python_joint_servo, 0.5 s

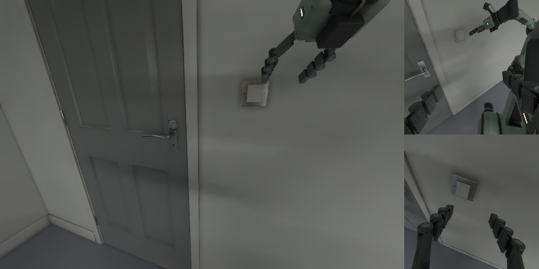R joints 36 129 21 128 -78 89 68, 368 -381 1235, 70 -46 -54, -55 -84 0, 77. L joints 88 43 -12 117 -57 88 27, 324 86 1273, 14 -91 -39, -95 -23 20, 116. Torso joints 294. Camera 151 -43 1199, 84 -44 -30, -46 -89 0
right.servo_j([0.629, 2.259, 0.374, 2.227, -1.355, 1.550, 1.188])
right.gripper.move(0.077)
left.servo_j([1.533, 0.742, -0.202, 2.048, -0.988, 1.537, 0.467])
left.gripper.move(0.116)
torso.move(0.294)

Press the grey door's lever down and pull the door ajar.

right.servo_j([0.625, 2.264, 0.374, 2.225, -1.354, 1.551, 1.195])
right.gripper.move(0.116)
left.servo_j([1.531, 0.742, -0.203, 2.048, -0.990, 1.537, 0.465])
